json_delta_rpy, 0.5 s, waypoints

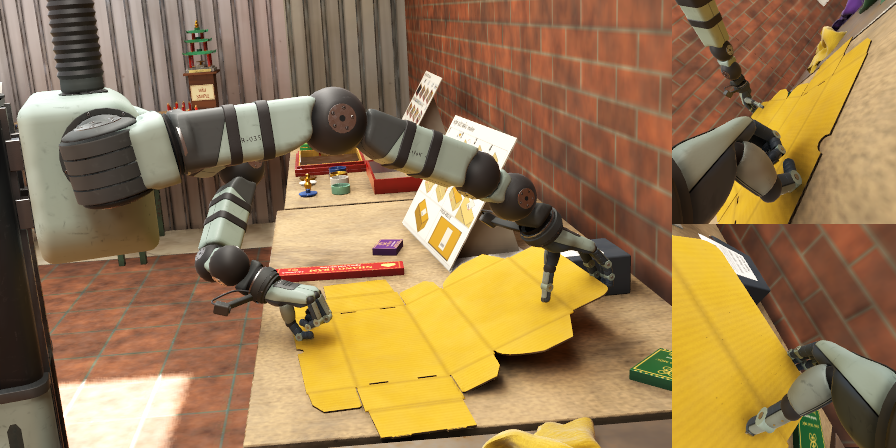R 740 -193 91, 10 1 -99, 99 5 10, 81, tips 13 -10 103, 18 90 104, 3 90 105, -11 90 102. L 370 -15 11, 35 -28 -89, -69 56 -45, 0, tips 14 -27 89, 17 -28 64, 5 -36 62, -9 -34 56. Base. Camera 56 -1273 537, 26 93 -25, 95 -29 -7

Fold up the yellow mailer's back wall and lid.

{"right": {"position": {"x": -37.6, "y": 4.6, "z": 37.7}, "rotation": {"roll": 0.1, "pitch": 1.0, "yaw": 3.8}, "grip": 0.96, "thumb": {"thumb_x": 0.1, "thumb_y": -0.1, "thumb_z": 0.0}, "index": {"index_x": 0.4, "index_y": -3.7, "index_z": 1.1}, "middle": {"middle_x": 0.0, "middle_y": 0.1, "middle_z": 0.0}}, "left": {"position": {"x": 3.8, "y": 0.3, "z": -10.5}, "rotation": {"roll": -0.3, "pitch": -0.9, "yaw": 0.0}, "thumb": {"thumb_x": 0.5, "thumb_y": 2.0, "thumb_z": 1.0}, "index": {"index_x": 0.0, "index_y": 0.0, "index_z": 0.1}, "middle": {"middle_x": -0.7, "middle_y": -0.1, "middle_z": 0.3}, "ring": {"ring_x": 0.0, "ring_y": 0.0, "ring_z": 0.1}}, "base": {"forward": 0.1, "left": 0.0, "turn_left": 0.0}}
